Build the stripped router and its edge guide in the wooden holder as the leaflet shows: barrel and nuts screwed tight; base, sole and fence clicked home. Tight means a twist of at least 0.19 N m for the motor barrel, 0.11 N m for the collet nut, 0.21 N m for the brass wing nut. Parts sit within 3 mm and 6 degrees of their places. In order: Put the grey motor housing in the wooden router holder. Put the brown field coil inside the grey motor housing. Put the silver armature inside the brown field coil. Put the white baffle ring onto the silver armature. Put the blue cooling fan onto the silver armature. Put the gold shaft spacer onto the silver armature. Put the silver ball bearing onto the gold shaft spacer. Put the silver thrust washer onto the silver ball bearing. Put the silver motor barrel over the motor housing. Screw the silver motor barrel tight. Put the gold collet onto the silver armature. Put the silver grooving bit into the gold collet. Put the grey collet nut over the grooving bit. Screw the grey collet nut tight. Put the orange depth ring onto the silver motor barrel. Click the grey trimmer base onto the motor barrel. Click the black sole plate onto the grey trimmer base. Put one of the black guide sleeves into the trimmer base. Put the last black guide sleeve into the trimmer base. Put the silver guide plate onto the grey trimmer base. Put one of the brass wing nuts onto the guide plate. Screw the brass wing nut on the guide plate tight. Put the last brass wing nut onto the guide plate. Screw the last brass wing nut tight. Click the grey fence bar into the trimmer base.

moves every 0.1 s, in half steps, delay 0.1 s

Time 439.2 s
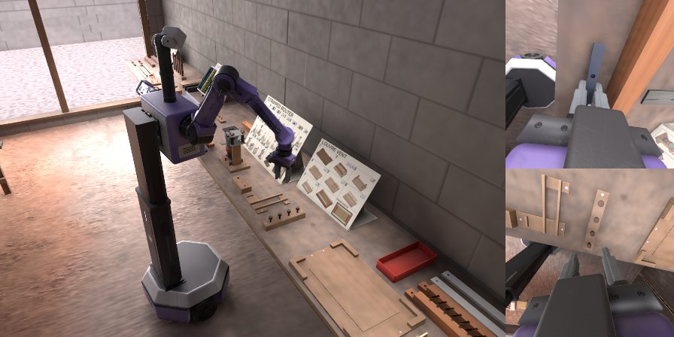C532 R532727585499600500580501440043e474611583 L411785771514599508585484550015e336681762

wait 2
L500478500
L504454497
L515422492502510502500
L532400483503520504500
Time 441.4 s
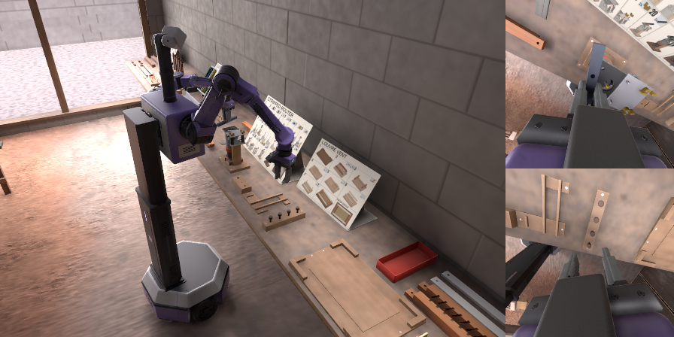C532 R532727585499600500580501440043e475611583 L461720729502600501570499428015e383671770

L549512420497552505500e583512472
L528534452e548526483
L511534480
L503522494500504498500
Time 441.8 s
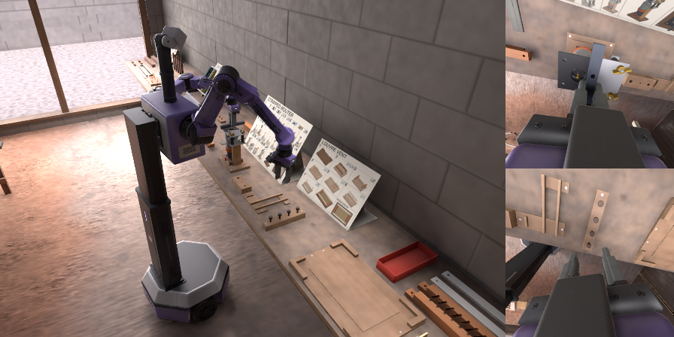C532 R533727585499600500580501440043e474611583 L468720717499600500548500412015e399672765

hold
hold
L500500500
hold
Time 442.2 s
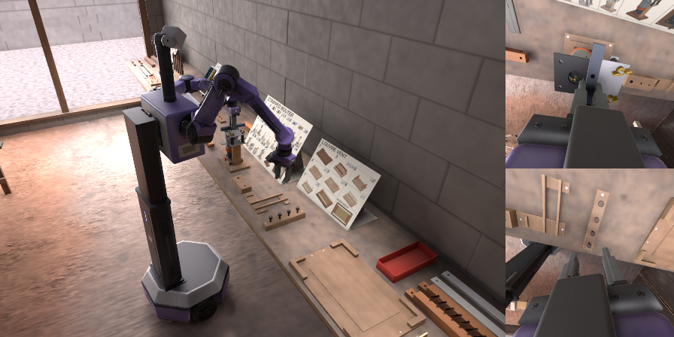C532 R532726585499600500580501440043e475611583 L468723716500600500547500412015e399674765

hold
hold
hold
L498500502
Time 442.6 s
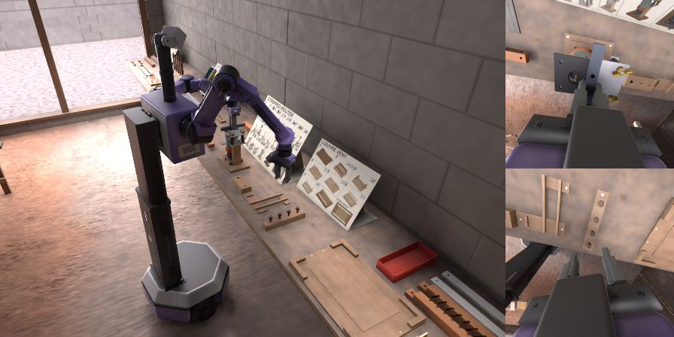C532 R532726585499600500580501440043e475611583 L468723717500600500547500412015e399674765

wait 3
L502502500
L504506499
L504508499
L504508499
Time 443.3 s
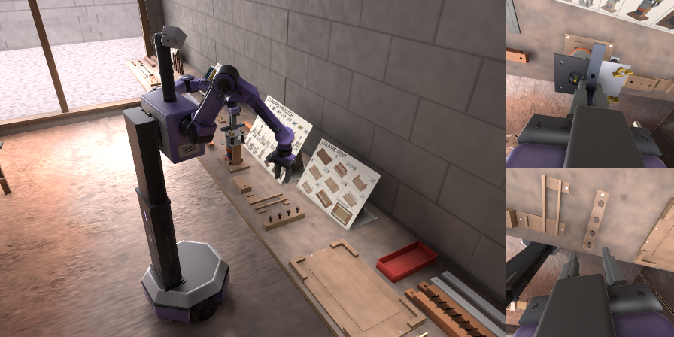C532 R532727585499600500580501440043e475611583 L469724717500600500547500412015e399674765

L502508500
L500508500
L500508500
L500506500
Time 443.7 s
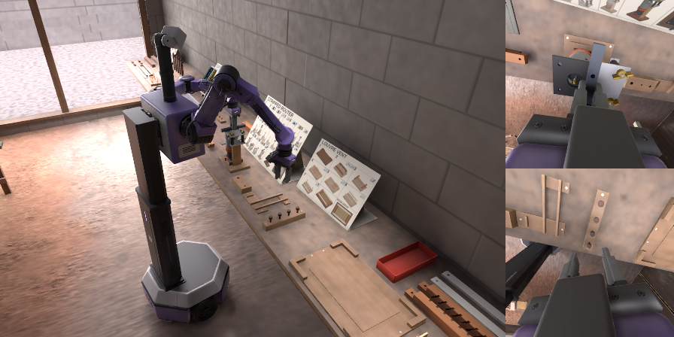C532 R532727585499600500580501440043e475611583 L469725717500600500547500412015e400675764

L500506500
hold
hold
hold
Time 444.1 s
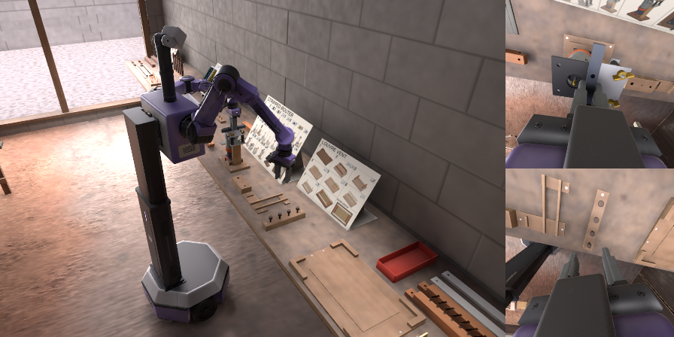C532 R532727585499600500580501440043e475611583 L469726717500600500547500412015e400675764

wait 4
L500498498
hold
hold
L498504498
L498508500
L498510500
L500510500
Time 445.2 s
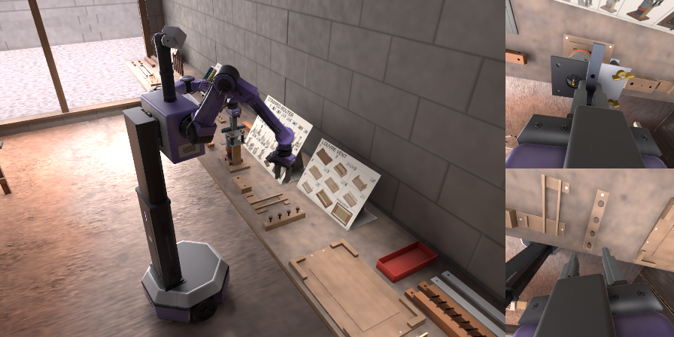C532 R532727585499600500580501440043e475611583 L469726717500600500547500412015e400675764

L500510500
L500510500
L498510500
L498514500
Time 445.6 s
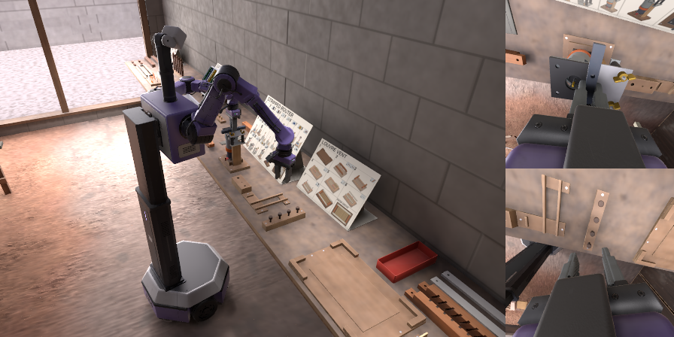C532 R532727585499600500580501440043e475611583 L469728717500600500547500412015e400676764

L498518500
L500520500
hold
L500520500
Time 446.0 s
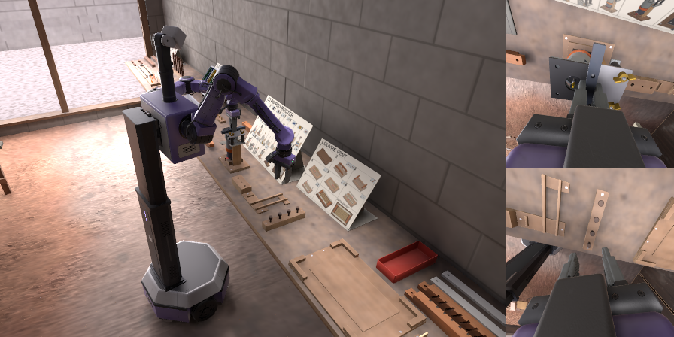C532 R532727585499600500580501440043e475611583 L469728717501600500547499412015e400676764

hold
hold
R502500502 L498516500e498518500
L498512500e498516500
L498508500e500508500
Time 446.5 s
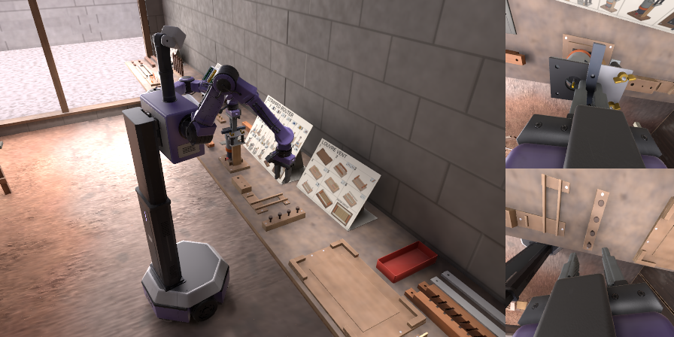C532 R532727585499600500580501440043e475611583 L469728716501600500547499412015e400676764

L500504500
L500500500
L500498500
L498496500
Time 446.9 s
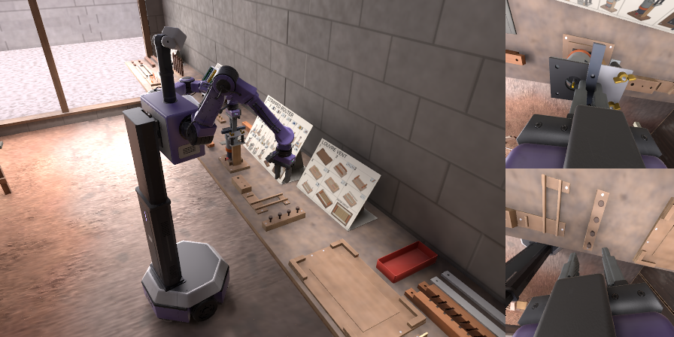C532 R532727585499600500580501440043e474612583 L469728717501600500547499412015e400677764

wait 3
L498496498500500500510
L500496500500500500508
hold
hold
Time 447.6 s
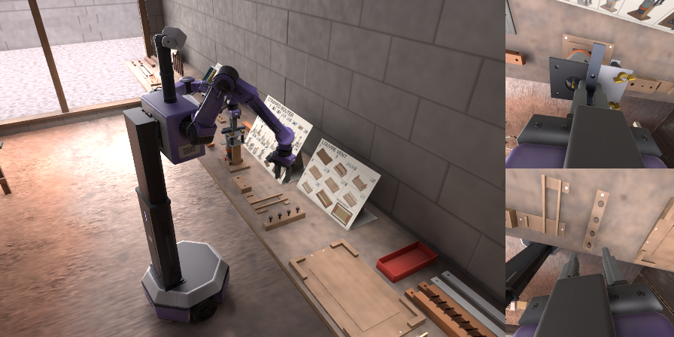C532 R533726585499600500580501440043e474612583 L469728717501600499547499412015e399676765

L498496498
hold
hold
hold
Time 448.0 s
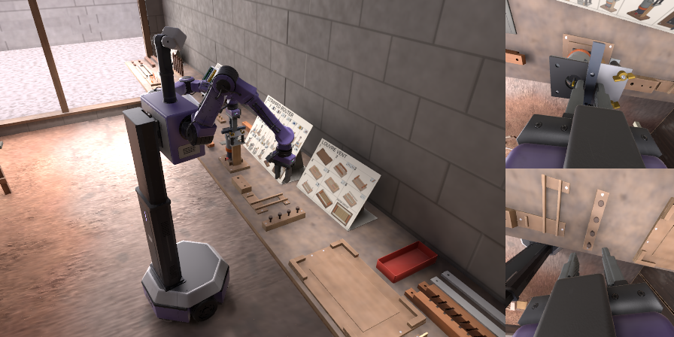C532 R532726585499600500580501440043e474612583 L469727716501600499547499412023e399676764

hold
L498482502
L491464509500496500500
L470452532500488500500e460470516
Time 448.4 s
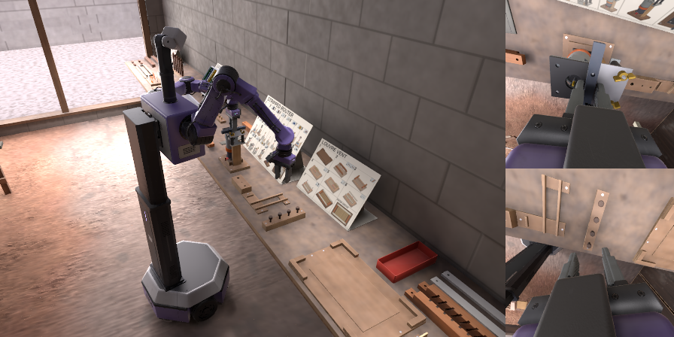C532 R532726585499600500580501440043e474612583 L469727717500600499547499412023e399676765

L445452556500478500500e431474524
L422456578500470500500e397478531
L406462590500464500500e381482527
L396466593500460502500e364484523
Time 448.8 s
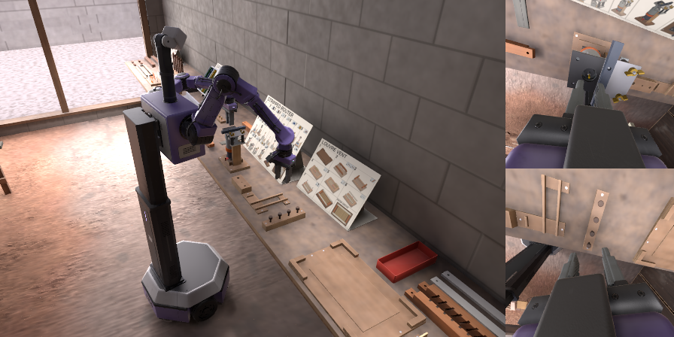C532 R533727585499600500580501440043e474611583 L463720723501600500555499416023e390672768

L393466590500460502500e361486514
L393466584500460502500e365488501
L393468576500462502500e368494492
L408474561500466502500
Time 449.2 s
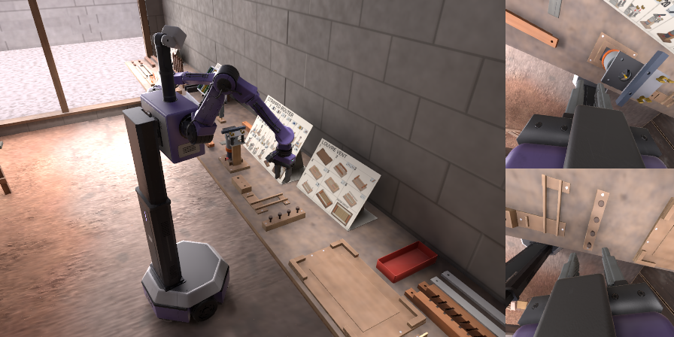C532 R532726585499600500580501440043e475611583 L447714738501600500571499430023e369669771

L426480547498474502500
L454488529
L476494515500492502500
L491498505500496502500
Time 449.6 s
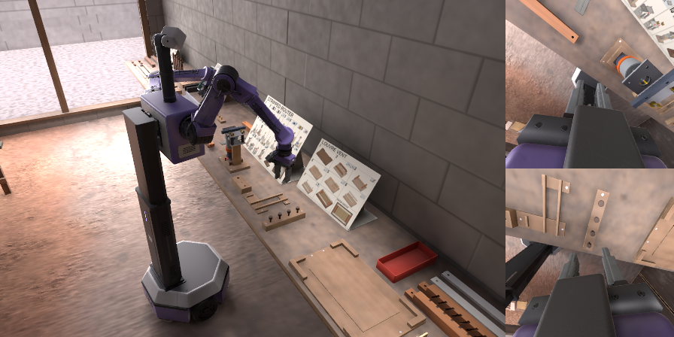C532 R532726585499600500580501440043e474611583 L435711746501600499581499441023e353669769

hold
hold
hold
L500500500
hold
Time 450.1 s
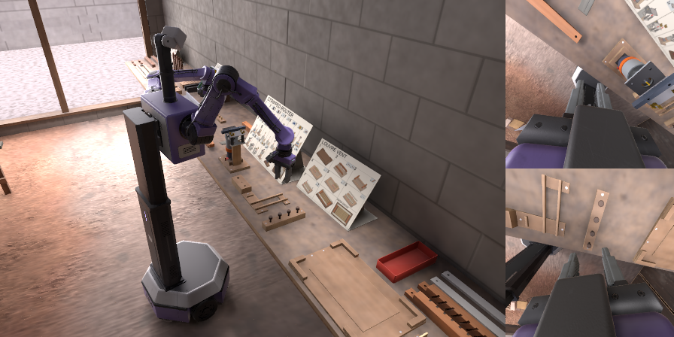C532 R532727585499600500580501440043e474611583 L433710747500600499582499443023e352669768

hold
hold
hold
hold
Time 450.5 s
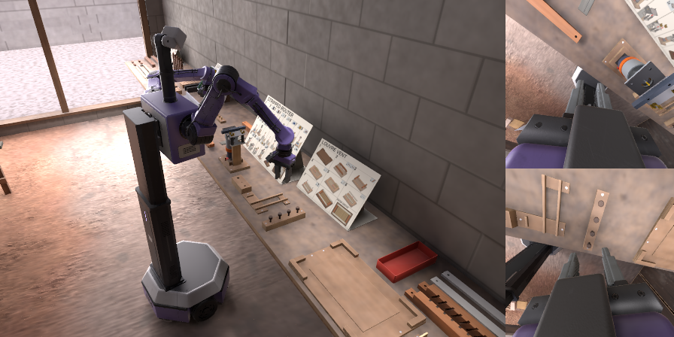C532 R532727585499600500580501440043e474611583 L433710747500600499582500443023e352669768

hold
hold
hold
hold
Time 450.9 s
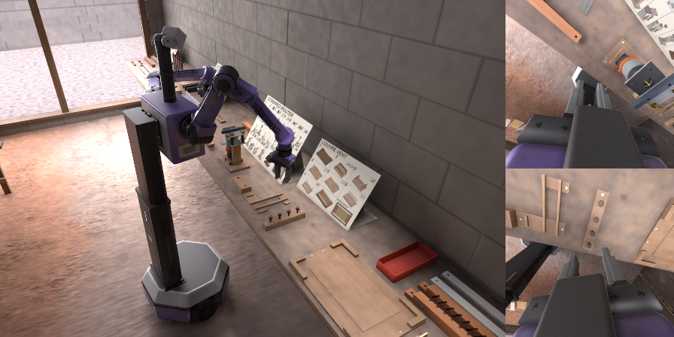C532 R532726585499600500580501440043e474611583 L433710747500600499582499443023e352669768

done
